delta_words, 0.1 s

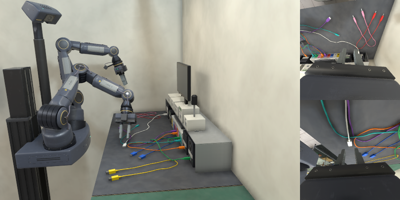R -153 468 1243, -9 87 -49, 99 0 -17, 29. L -178 247 1674, 30 95 -4, 13 0 99, 24. Base. Camera 521, -1 22 98, 100 4 0

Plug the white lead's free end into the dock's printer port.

R left 1 down 10 near 2 ccw 1 close 3 L right 0 tipaway 0 B500500500
